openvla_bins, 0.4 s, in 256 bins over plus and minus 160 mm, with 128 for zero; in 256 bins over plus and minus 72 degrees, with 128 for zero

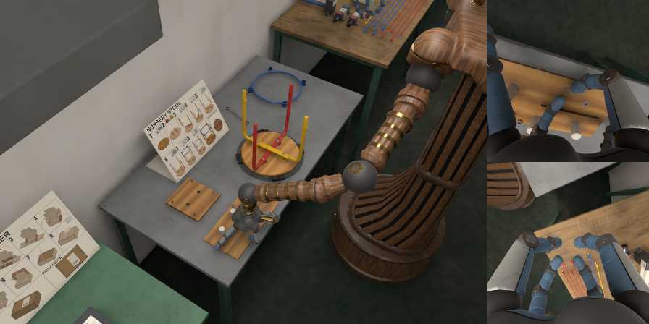R 646 -783 2268, -1 66 75, 13 -75 65, 40, tips 0 -30 179, 30 0 179, 0 30 179, -29 0 178. L 19 302 1814, 0 66 75, 50 65 -57, 23, tips 0 21 163, 146 0 157, 0 -21 163, -146 0 158. Base. Camera 1579, 1 -66 -75

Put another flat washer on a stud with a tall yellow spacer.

128 128 128 128 128 128 52 128 128 128 128 128 128 128 128 128 128 128 128 129 131 132 128 128 128 29 128 128 128 128 128 128 128 128 128 128 128 128 128 128 128
